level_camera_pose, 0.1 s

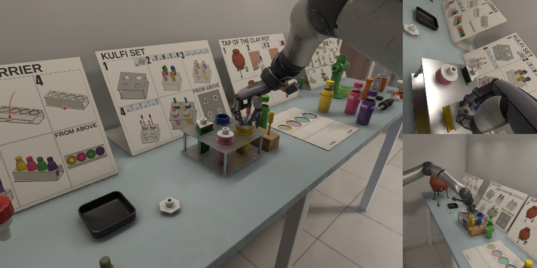R 125 291 647, -3 100 0, -97 -3 24, 9, tips 12 25 104, 20 46 105, 4 49 105, -9 36 47. Base. Camera 399, 1 46 89, 100 -2 0
R531573412497600500403497524009t500500500i500500500m500500500r500500500 B500500500

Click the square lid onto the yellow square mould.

R532573412498600499403498524000t502511497i499494498m500495498
